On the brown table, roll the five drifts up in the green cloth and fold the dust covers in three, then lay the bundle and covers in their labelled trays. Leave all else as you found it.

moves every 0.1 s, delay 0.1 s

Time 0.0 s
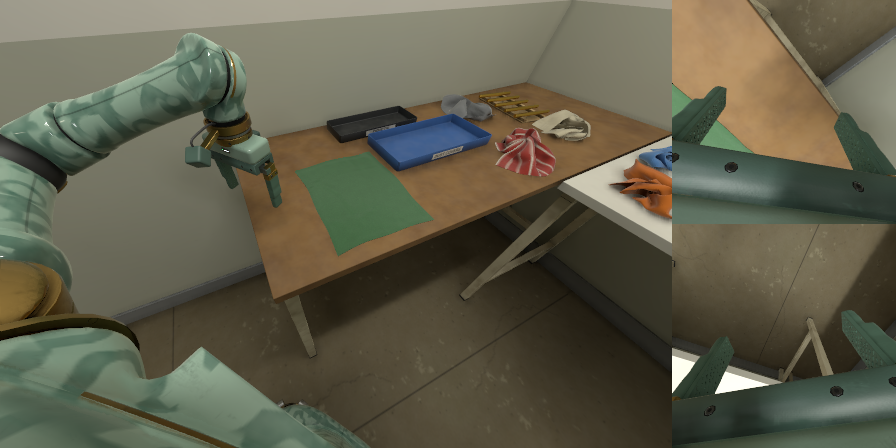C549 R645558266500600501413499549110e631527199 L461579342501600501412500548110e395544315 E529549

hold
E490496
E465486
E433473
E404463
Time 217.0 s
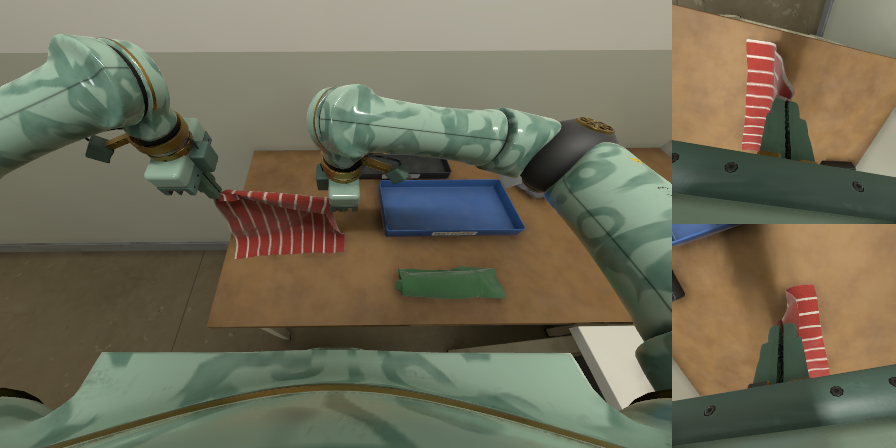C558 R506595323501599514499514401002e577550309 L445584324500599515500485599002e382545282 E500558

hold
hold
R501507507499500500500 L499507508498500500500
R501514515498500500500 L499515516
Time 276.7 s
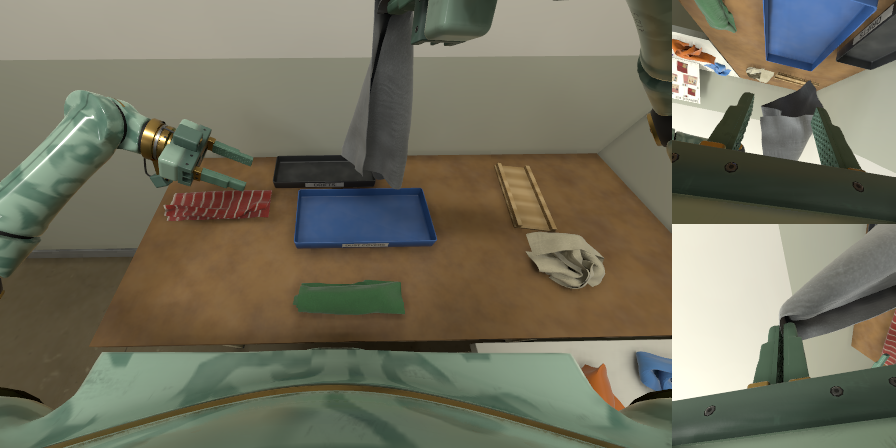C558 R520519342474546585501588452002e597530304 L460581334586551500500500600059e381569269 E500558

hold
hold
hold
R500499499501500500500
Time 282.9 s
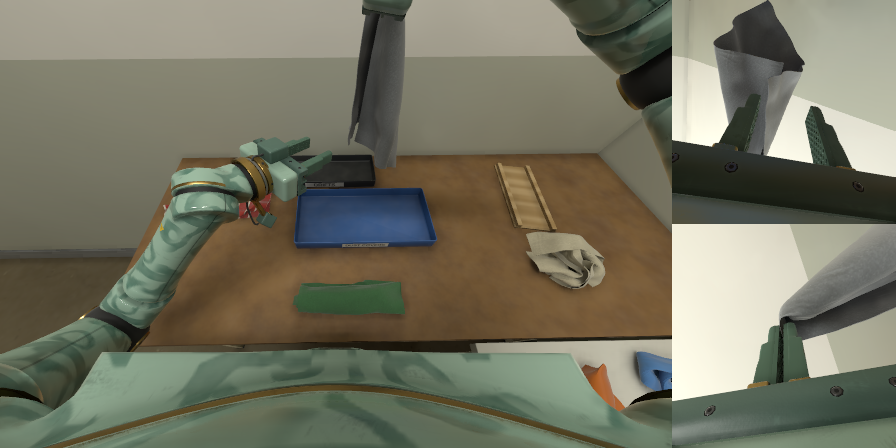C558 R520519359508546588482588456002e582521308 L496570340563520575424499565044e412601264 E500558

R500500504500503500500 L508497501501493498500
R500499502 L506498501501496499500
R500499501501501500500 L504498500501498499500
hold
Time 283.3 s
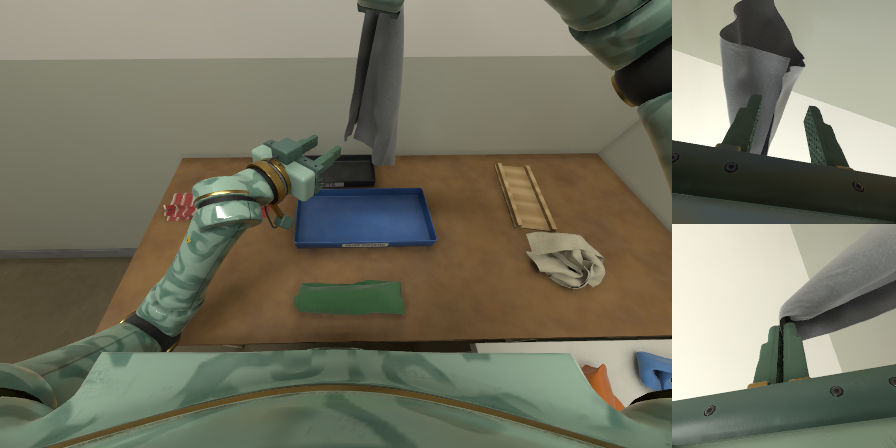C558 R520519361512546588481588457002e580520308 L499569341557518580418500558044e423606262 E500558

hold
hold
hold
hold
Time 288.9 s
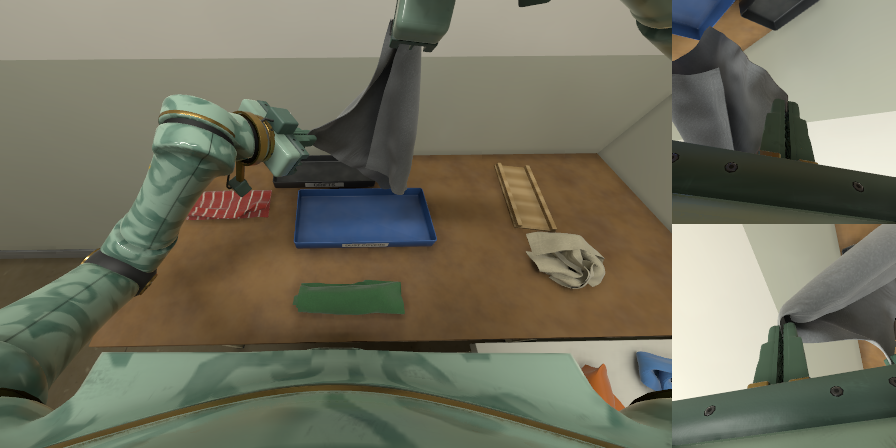C558 R526528348506562578487578439002e591518305 L490568345547553571438463569002e414588284 E500558

R503510489495498499500 L487492491498504514500
R503510489495498499500e504503499 L487492491498503513500
R502510489495498500500 L487491491498503513500
R502511489495498500500 L487491491498504514500
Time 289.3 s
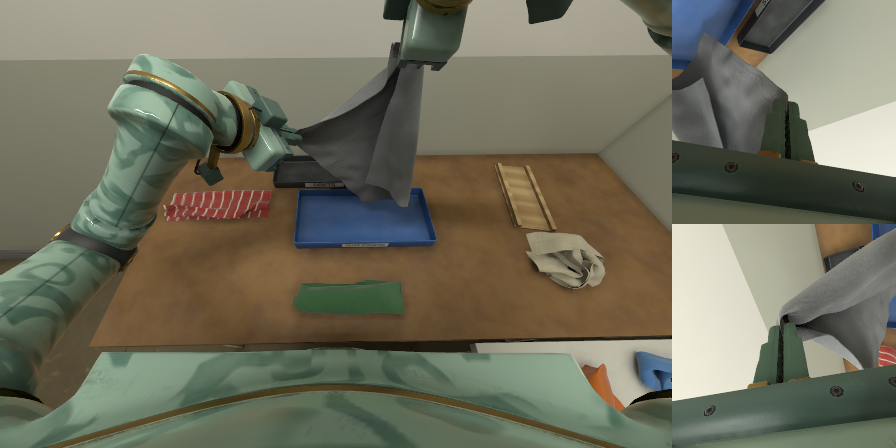C558 R528533344504567574490574433002e593518304 L484565341539563567451453573002e410579290 E500558

R501511489495498499500 L488491491498504513500
R501511489495498499500 L489491491498503513500e494473511
R500511488496498499500 L489490491498503513500e495471511
R500512488495498500500 L490490491498504514500
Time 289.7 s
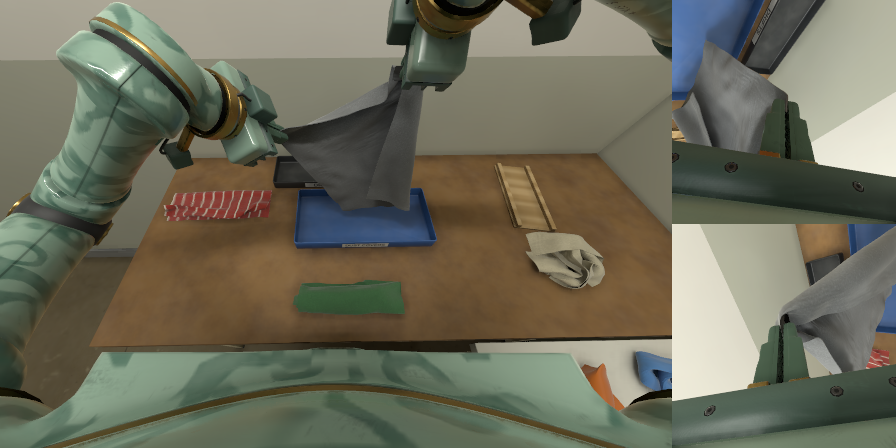C558 R528538339503572569493569428002e595519303 L479561337528572563465446577002e406567296 E500558

R500513489495498500500 L490490492498504514500
R499512489495498499500 L490490492498503513500
R498512489495498499500 L491489491498503513500
R497512488495498499500 L492489491498504513500
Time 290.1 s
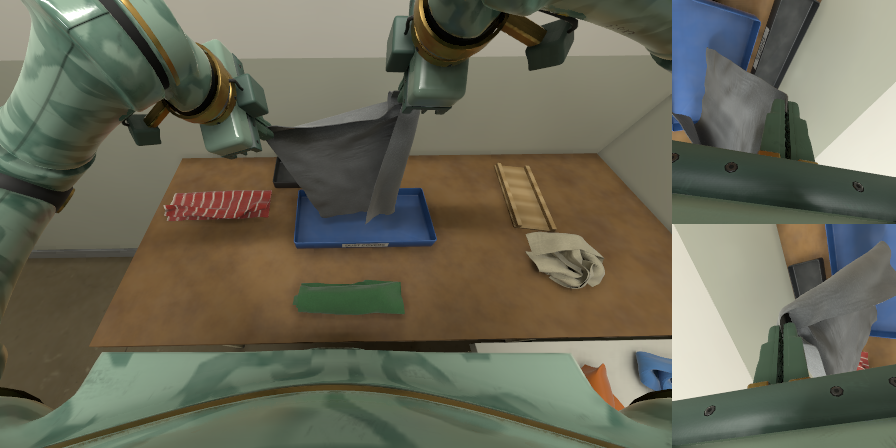C558 R528544334501577564496564423002e596520303 L475557333516578560481442579002e403552299 E500558

R498512489496498499500 L492490492498503512500
R498510491496498500500 L493491493498503511500
R498508493497498500500 L495492494499502509500
R499506494498499500500e499505502 L496494495499502506500e499477498
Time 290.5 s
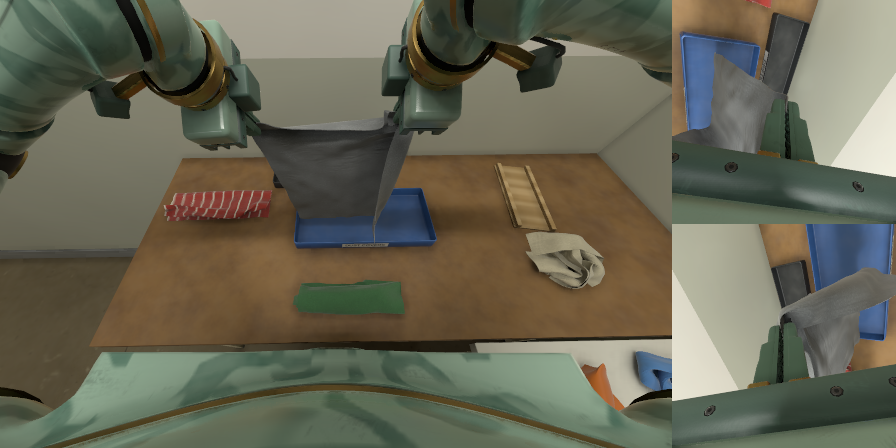C558 R527549330500581559499559419002e596521303 L472553330504581558495442581002e402538301 E500558

R499505495498500499500 L498496496499502504500e499486499
L499497498500501503500e500492500
R500500499 L499499499e501496500
hold
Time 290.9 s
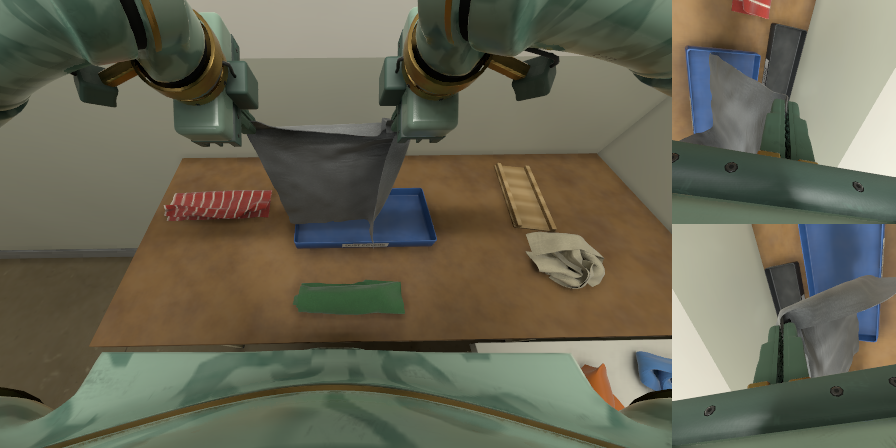C558 R526551329500582557500557418002e596522304 L471551329500582558500442582002e402531301 E500558

hold
hold
hold
hold
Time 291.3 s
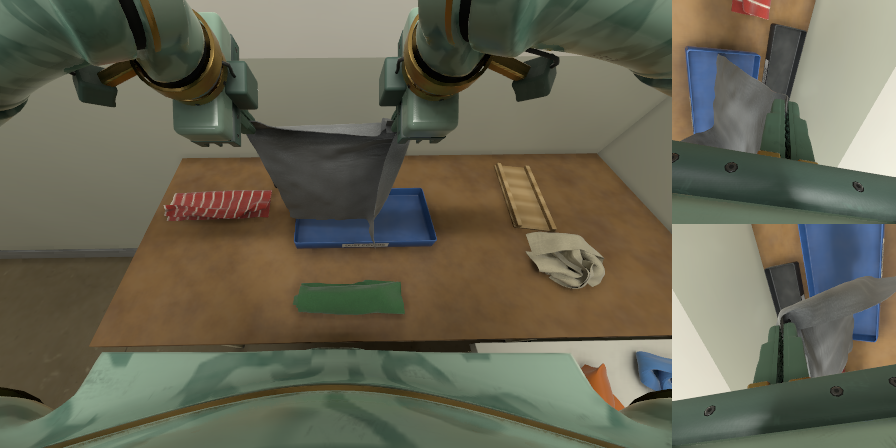C558 R526551328500582557500557418002e596522304 L471551329500582558500442582002e402531301 E500558

hold
hold
hold
hold
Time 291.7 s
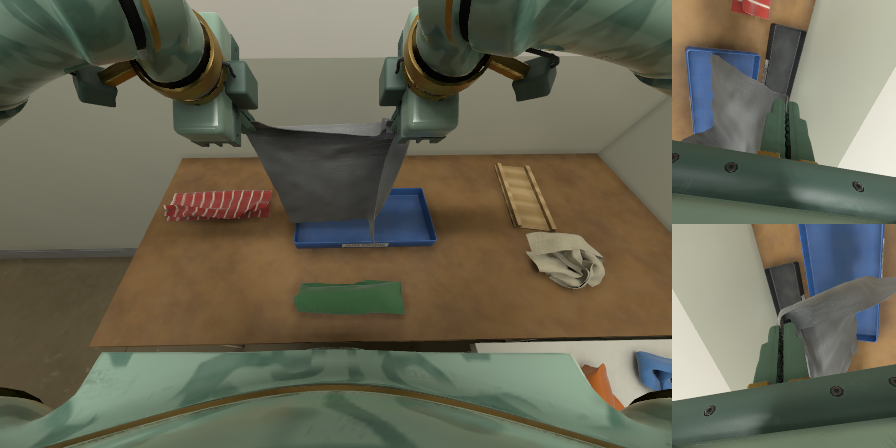C558 R526551328500582557500557418002e596522304 L471551329500582558500442582002e402531301 E500558

hold
hold
hold
hold
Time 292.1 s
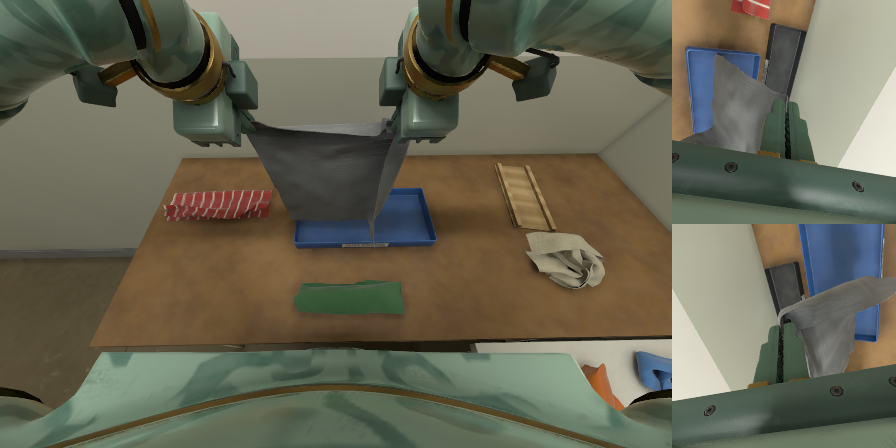C558 R526551328500582557500557418002e596522304 L471551329500582558500442582002e402531301 E500558

hold
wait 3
B499501500
B497505500
B495511500
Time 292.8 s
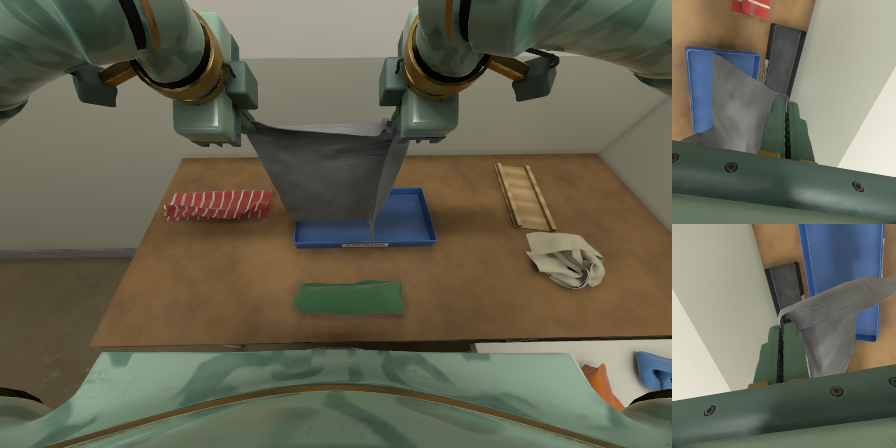C558 R526551328500582557500557418002e596522303 L471551329500582558500442582002e402531301 E500558

B492518500
B488524500
B486529500
B484533500
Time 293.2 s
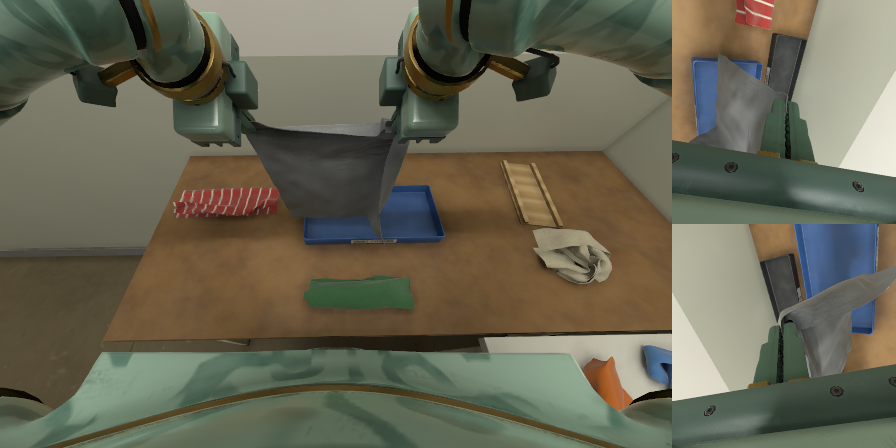C558 R526551328500582557500557418002e596522303 L471551329500582558500442582002e402530300 E500558

B481537500
B480540500
B479542500
B478543500
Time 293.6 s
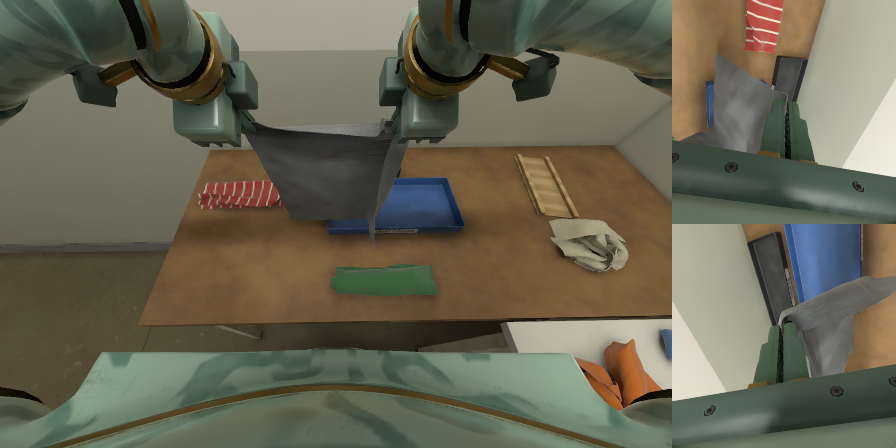C558 R526551328500582557500557418002e596522304 L471551329500582558500442582002e402531301 E500558

B478544500
B479544501
B479543501
R500500500 B480540500
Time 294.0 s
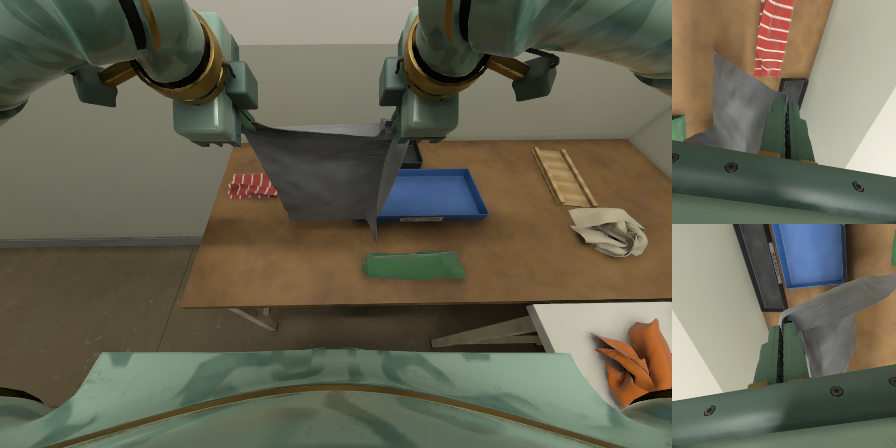C558 R526551328500582557500557418002e596522304 L471551329500582558500442582002e402531301 E500558

B482537500
B484533500
B486528500
B489523500
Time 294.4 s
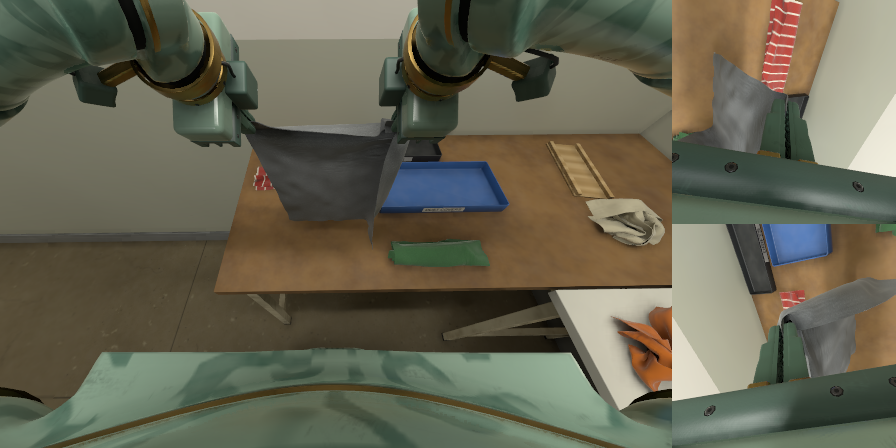C558 R526551328500582557500557418002e596522304 L471551329500582558500442582002e402531301 E500558

B491517500
B494511500
B498505500
hold
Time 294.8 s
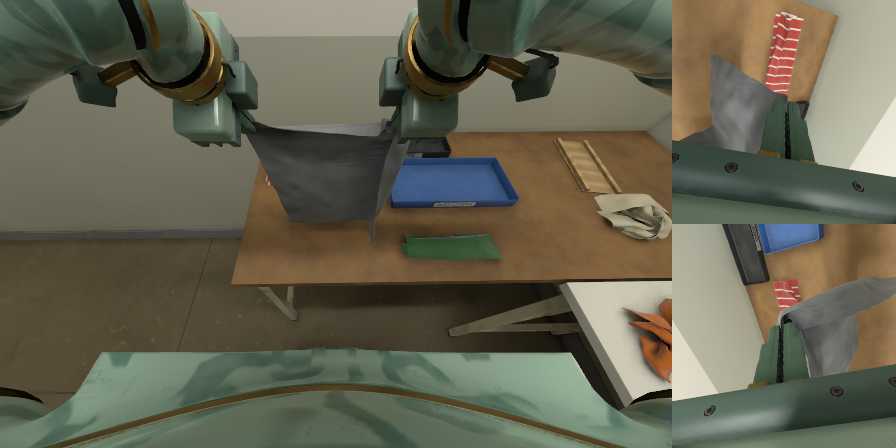C558 R526551328501582557500557418002e596522304 L471551329500582558500442582002e402531301 E500558

hold
hold
hold
hold
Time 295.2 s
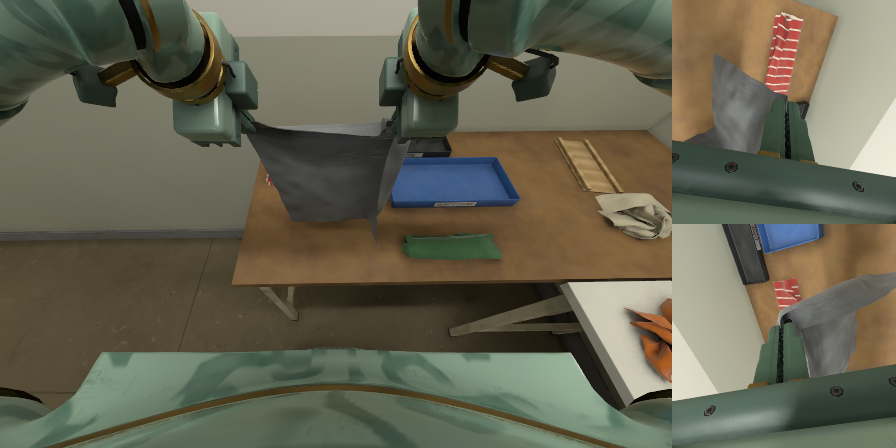C558 R526551328500582557500557418002e596522304 L471551329500582558500442582002e402531301 E500558

hold
hold
hold
hold
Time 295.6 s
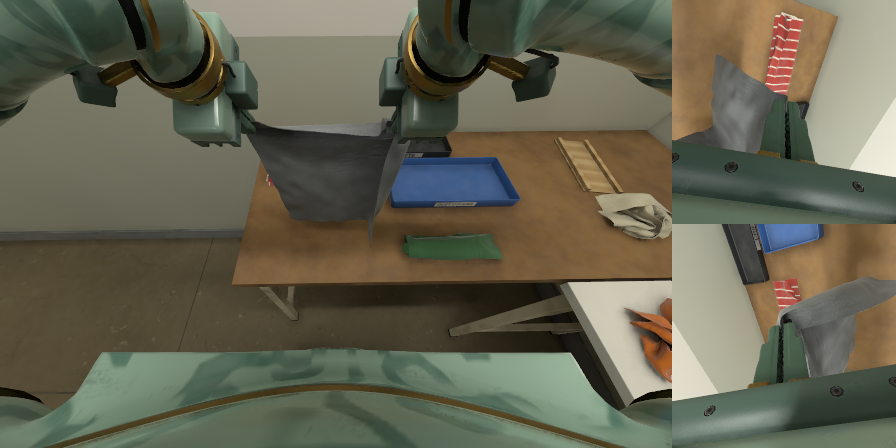C558 R526551328500582557500557418002e596522304 L471551329500582558500442582002e402531301 E500558

hold
hold
hold
hold
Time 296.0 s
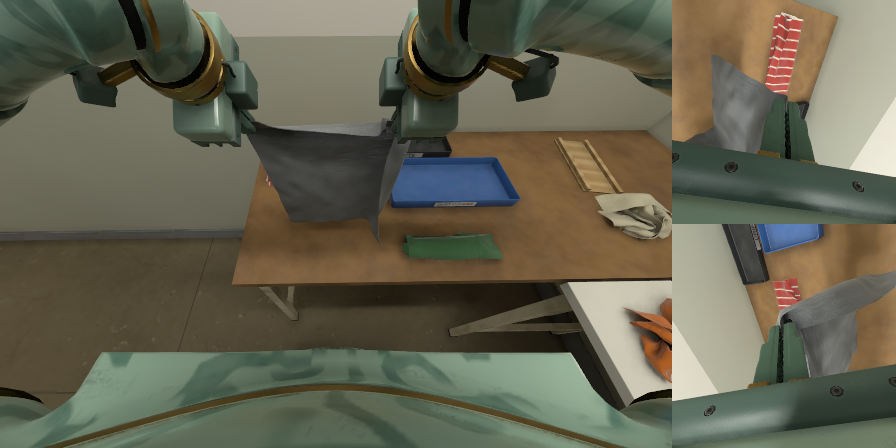C558 R526551328500582557500557418002e596522304 L471551329500582558500442582002e402531301 E500558

hold
hold
hold
hold
